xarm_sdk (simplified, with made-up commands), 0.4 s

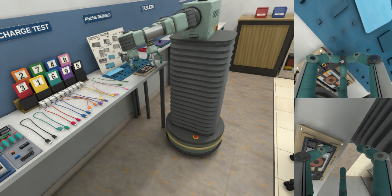R 314 148 841, -26 1 -97, -97 3 26, 80, tips 0 -48 146, 41 24 147, -42 24 147. L 457 260 837, 10 -2 -100, 99 -8 10, 16, tips 0 16 132, 14 -7 132, -14 -7 132. Base. Camera -327 1200 1310, 49 -68 -54, -84 -54 -8
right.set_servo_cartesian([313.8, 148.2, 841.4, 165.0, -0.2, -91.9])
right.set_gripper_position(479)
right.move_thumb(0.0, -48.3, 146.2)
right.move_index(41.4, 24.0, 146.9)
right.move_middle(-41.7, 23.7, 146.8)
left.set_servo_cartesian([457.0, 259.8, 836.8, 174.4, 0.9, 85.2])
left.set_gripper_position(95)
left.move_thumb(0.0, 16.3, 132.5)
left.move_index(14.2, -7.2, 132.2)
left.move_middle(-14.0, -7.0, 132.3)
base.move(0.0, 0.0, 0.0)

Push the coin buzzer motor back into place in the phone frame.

right.set_servo_cartesian([313.9, 149.0, 847.0, 165.0, -0.2, -91.9])
right.set_gripper_position(485)
right.move_thumb(0.0, -48.9, 146.1)
right.move_index(41.7, 24.4, 146.9)
right.move_middle(-42.4, 23.8, 146.8)
left.set_servo_cartesian([457.2, 259.7, 836.8, 174.4, 0.9, 85.2])
left.set_gripper_position(7)
left.move_thumb(0.0, 14.1, 131.0)
left.move_index(9.6, -5.9, 129.8)
left.move_middle(-9.0, -5.0, 129.7)
base.move(-0.1, 0.0, 0.0)
